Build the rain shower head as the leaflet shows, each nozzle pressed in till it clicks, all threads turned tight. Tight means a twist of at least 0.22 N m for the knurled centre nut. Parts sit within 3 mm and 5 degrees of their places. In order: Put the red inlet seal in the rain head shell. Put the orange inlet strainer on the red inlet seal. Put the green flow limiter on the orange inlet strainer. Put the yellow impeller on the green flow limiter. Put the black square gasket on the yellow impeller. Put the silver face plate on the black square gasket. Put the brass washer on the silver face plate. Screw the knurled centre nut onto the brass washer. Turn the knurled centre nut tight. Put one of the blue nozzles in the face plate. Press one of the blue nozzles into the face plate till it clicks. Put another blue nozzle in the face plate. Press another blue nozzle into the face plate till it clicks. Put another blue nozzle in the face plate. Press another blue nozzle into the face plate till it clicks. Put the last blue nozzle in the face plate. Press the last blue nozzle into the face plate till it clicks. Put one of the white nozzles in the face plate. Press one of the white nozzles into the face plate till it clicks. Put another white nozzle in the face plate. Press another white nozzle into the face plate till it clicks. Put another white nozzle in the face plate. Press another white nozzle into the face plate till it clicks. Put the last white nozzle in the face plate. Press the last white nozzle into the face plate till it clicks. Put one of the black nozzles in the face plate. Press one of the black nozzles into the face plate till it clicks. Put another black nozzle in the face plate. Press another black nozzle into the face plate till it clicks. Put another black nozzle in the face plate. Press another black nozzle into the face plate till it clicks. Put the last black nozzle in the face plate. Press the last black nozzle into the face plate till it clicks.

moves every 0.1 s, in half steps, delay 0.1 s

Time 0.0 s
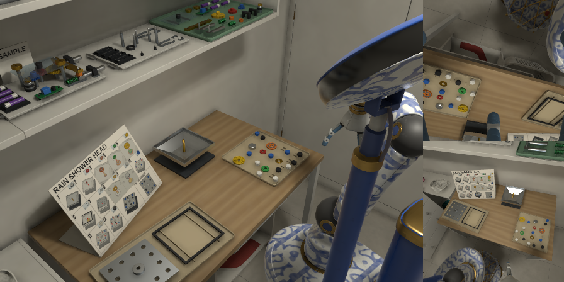C536 R612701514500600500420500440142t500418647i571541647m429541647e611631433

hold
R500494500
R500480500e500482500
R500464500e500464500
R500458500e500456500
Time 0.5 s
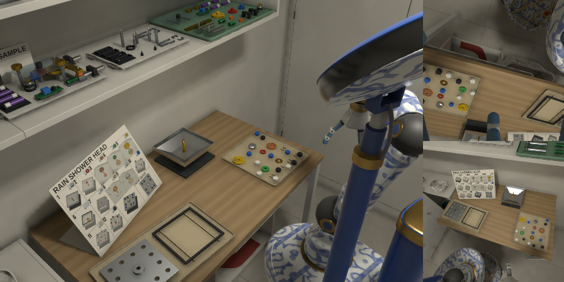C536 R612698514500600500420500440142t500418647i571541647m429541647e611630433

R500462500e500458500
R500474500e500468500
hold
hold
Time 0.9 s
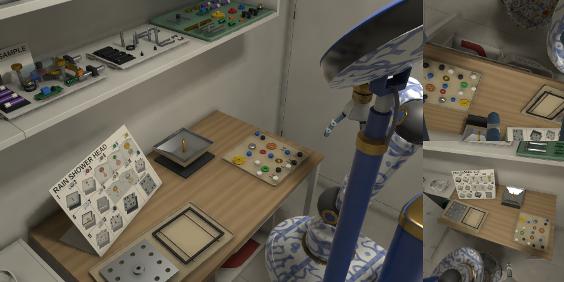C536 R612691514500600500420500440142t500418647i571541647m429541647e611621433

hold
hold
hold
R497498501500502500500
R492498503501508498500
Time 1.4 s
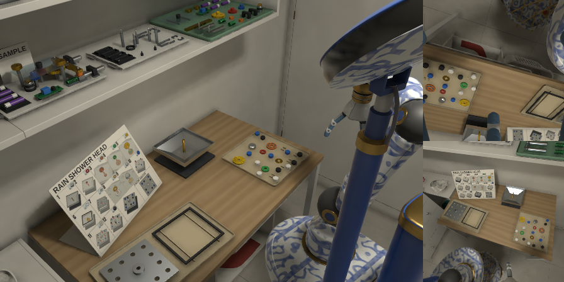C536 R612691514500600500420500440142t500418647i571541647m429541647e611621433

R485498508504520497500
R476498513505530498500
R466498515505540498500
R458500517506552496500
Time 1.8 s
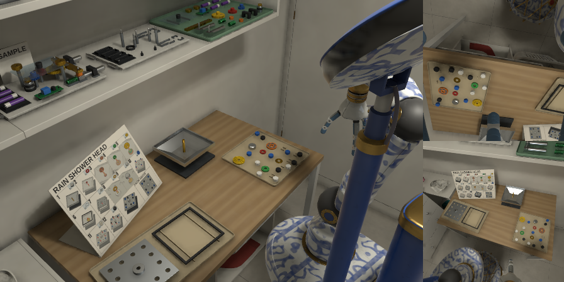C536 R608690516502600502411503455142t500418647i571541647m429541647e608620433

R452506521508560497500e455488511
R446512525509566500500e449488518
R439520526508572502500e451488523
R437528525507576503500e453490528
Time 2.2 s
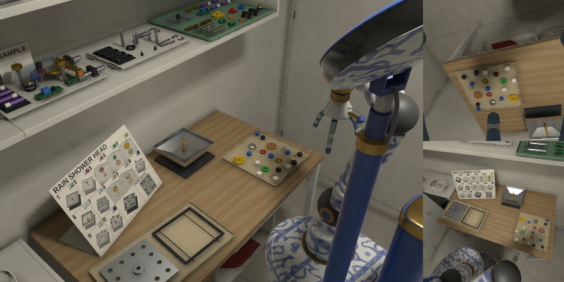C536 R597692521506600506400506501142t500418647i571541647m429541647e598618436

R438536523506578505500e456492532
R439542520504580506500e459496534
R441548516503580508500e464498538
R445550513502576510500e471498537
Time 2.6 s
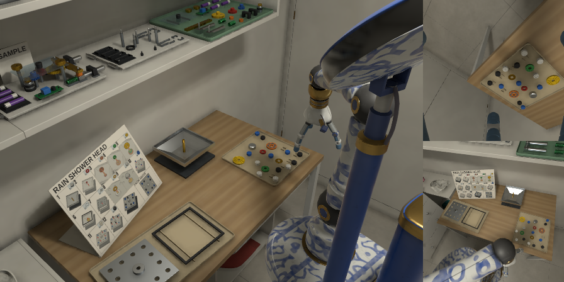C536 R584701526507600506418503558142t500418647i571541647m429541647e588616443

R448550510500572509500e475500537
R453546506498566508500e481502535
R459542502498560508500
R466536501498550508500
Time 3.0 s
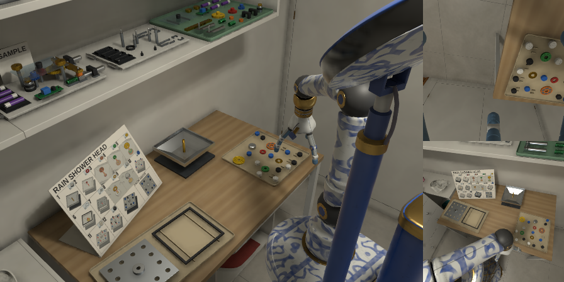C536 R572712528504600502459499591142t500418647i571541647m429541647e583616452

R475528501497538505500
R482520500497526505500
R489512499498516504500
hold
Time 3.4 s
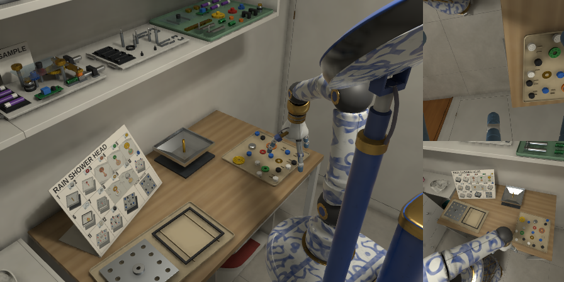C536 R567718528500600500484500599142t500418647i571541647m429541647e580617457

hold
hold
B502500502
B509498507
B518496514
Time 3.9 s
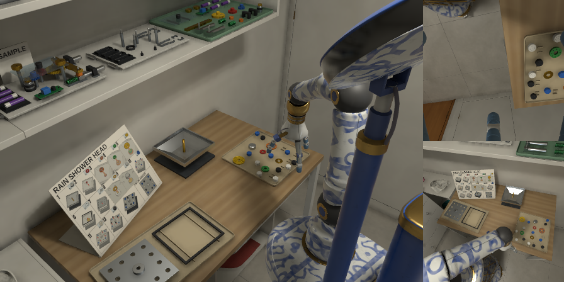C536 R567718528500600500485500599142t500418647i571541647m429541647e580617458

B527495521
B533494526
B538493530
B541492533
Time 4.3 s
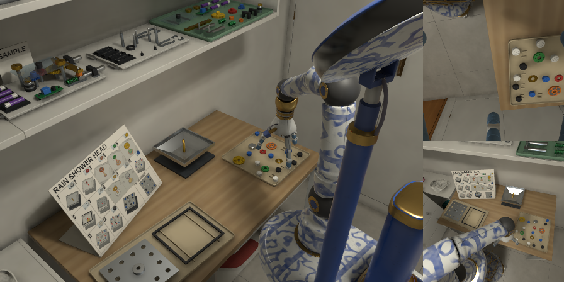C536 R556718536500600500479500598142t500418647i571541647m429541647e574617467

B541492533
B539492531
B534493527
B527495522
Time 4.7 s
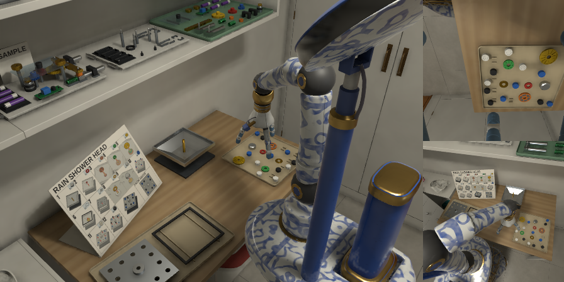C536 R538718548500600500470500595142t500418647i571541647m429541647e562617481

B520496516
B511498509
hold
hold
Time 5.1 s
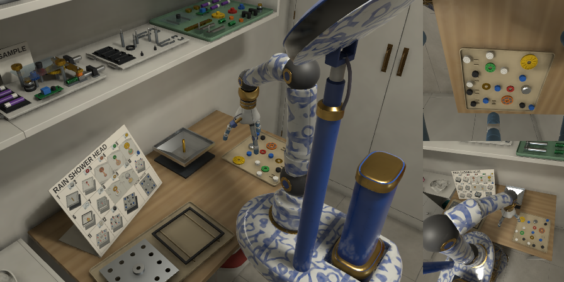C536 R528718554500600500465500594142t500418647i571541647m429541647e556617487

hold
hold
R496494505
R492488507500498500500
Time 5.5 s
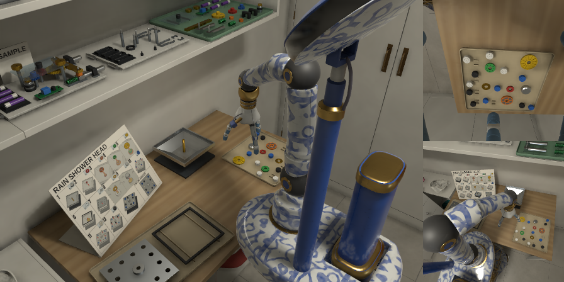C536 R528718553500600500465500594142t500418647i571541647m429541647e556617487

R485482513
R481476518500496500500
R485480516
R490486510
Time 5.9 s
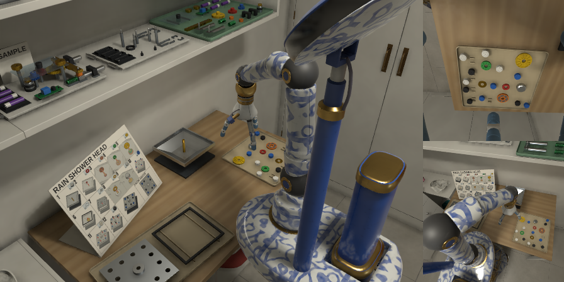C536 R525714556500600500463500593142t500418647i571541647m429541647e555617489

hold
hold
hold
hold
hold
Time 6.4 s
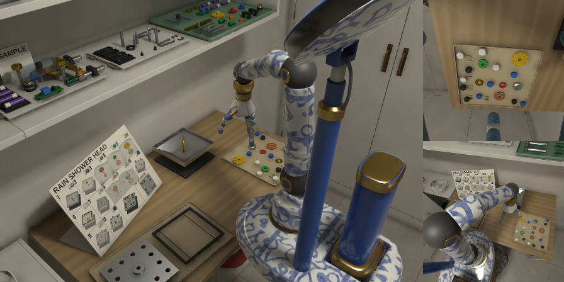C536 R524712557500600500463500593142t500418647i571541647m429541647e554617489

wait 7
R504508508500496500500t500505500i495497500m505497500
R511518519500490500500t500511500i491495500m509495500
R520534536500482500500t500511500i490494500m510494500
R528550549500474500500t500509500i491495500m509495500
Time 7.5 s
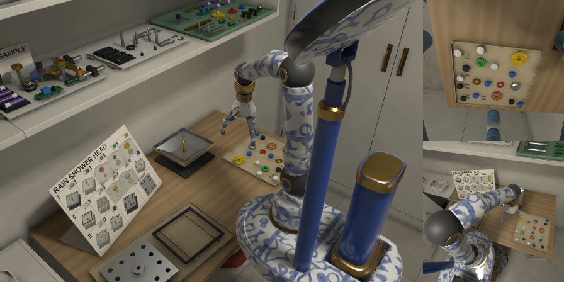C536 R526715560500600500458500591131t500426647i564537647m436537647e553617491

R532562560502470501500t500507500i491495500m509495500
R537566567503466500500t500505500i491495500m509495500
R538568568503464500500t500505500i491495500m509495500
R538570568502464501500t500506500i491495500m509495500
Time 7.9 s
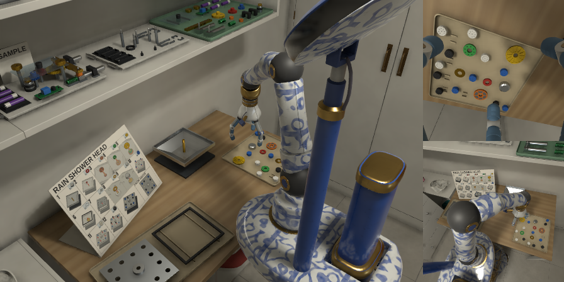C536 R533728574500600500437500578108t500435647i553530647m447530647e549621504

R538570568503466500500t500508500i491495500m509495500
R538568568503466500500t500508500i490494500m510494500
R538568568503464500500t500508500i490494497m510494497
R537570569502464501500t500508500i490494493m510494493
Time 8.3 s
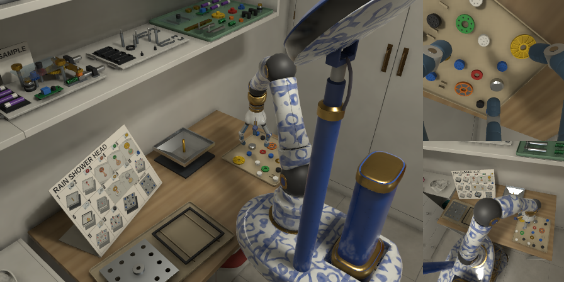C536 R542744588500600500419500559085t500445647i541524647m459524647e548630522

R536570568502466501500t500508500i490494489m510494489
R537568567503466500500t500509498i490494489m510494489
R533562561503468500500t500511493i491495493m509495493
R529554553503472500500t500512489i497498496m503498496
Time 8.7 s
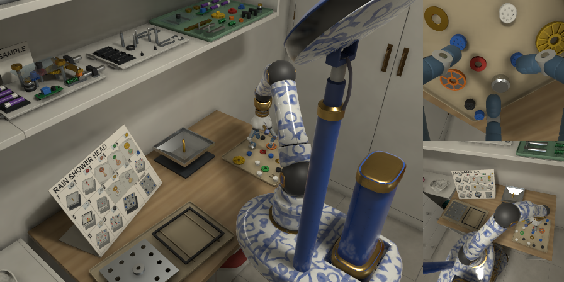C536 R550759603500600499406500535056t500456646i528516635m472516635e552643538

R522538540503480500500t500512488i498499498m502499498
R513522525503488500500t500510493i498499499m502499499
R504510511502494501500t500508500i490495496m510494496
Rt500494505i499500500m501499500
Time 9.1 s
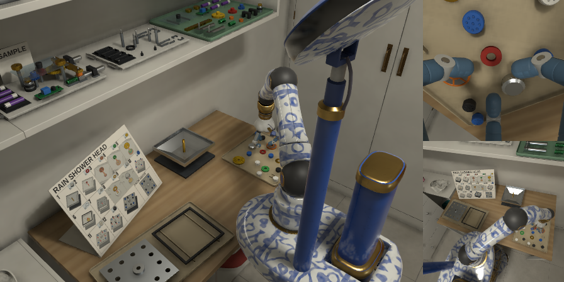C536 R554767611500600500403500523041t500471634i524514632m476514632e556653546

R500500500t500496501
R500498500501500498500t500500496i504502502
Rt500505495
hold
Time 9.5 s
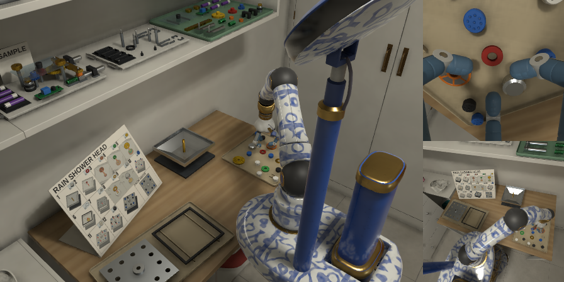C536 R554767611500600501402500522040t500469634i523514632m477513632e556653547

R501502498
R502508497t500501500
R504518495
R505526494
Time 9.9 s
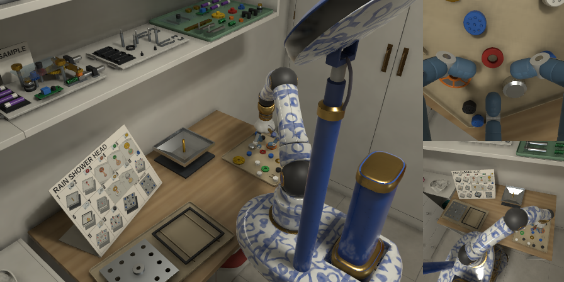C536 R554768610500600500402500522039t500472632i524514633m477513632e556654547

R505530494
R502528494497500500500
R501526496
R500522500
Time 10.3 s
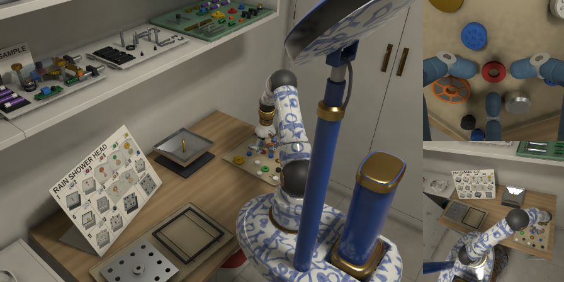C536 R555774609500600499402500522039t500472632i524514633m477513632e557656549

R500516500
R500508500
hold
hold
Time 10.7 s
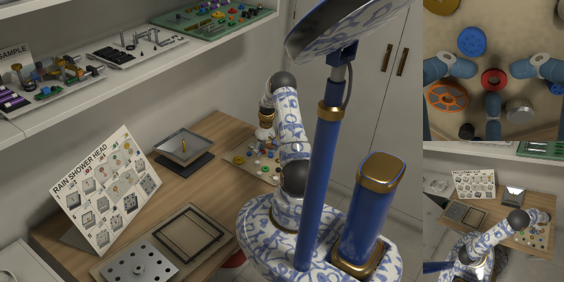C536 R555777609500600499402500522039t500472632i524514633m477513632e557659550

hold
R500502500
R500504500
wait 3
R500502500
R500504500
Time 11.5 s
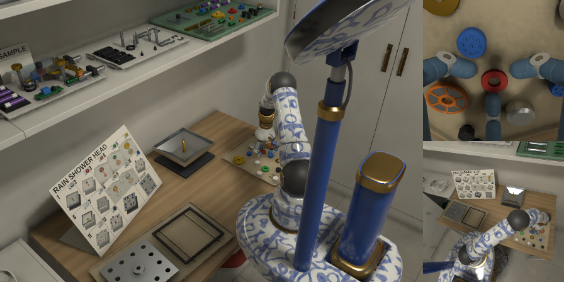C536 R555778609500600499402500522039t500472632i524514633m477513632e557659550

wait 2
Rm500501501
hold
Rt500503500i498498500
R500502500t500508500i493496500
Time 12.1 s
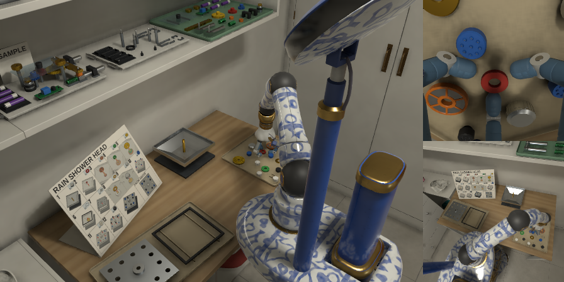C536 R555778609500600499402500522039t500472633i524514633m476514633e557659551

R500504500t500501500i499499500m501499500
Rt500500499i498499498m504497498
Rt500499498i499499497m505497497
R500502497t500503498i496498497m507496497
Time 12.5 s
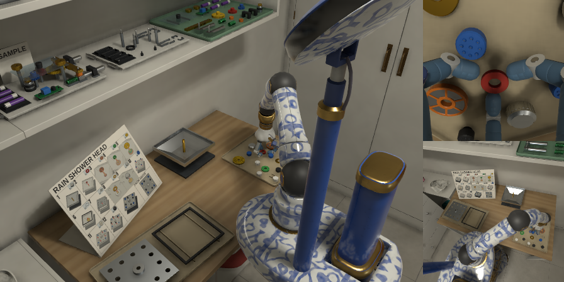C536 R555779609500600499402500522032t500476632i520511632m478512632e557660551

R500502500t500503499
Rt500502500i498499500m503499500
R500500500
hold
hold
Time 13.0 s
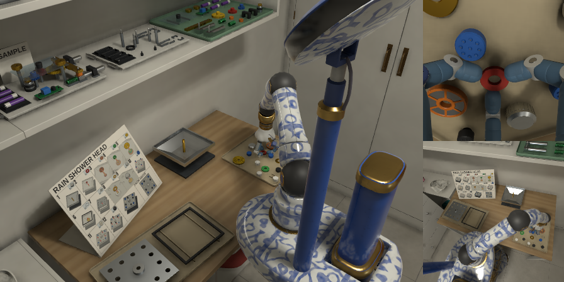C536 R555779609500600499402500522026t500478631i519510631m482510631e557660551

R500502500
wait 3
R500500500500498500500
hold
hold
R500490500
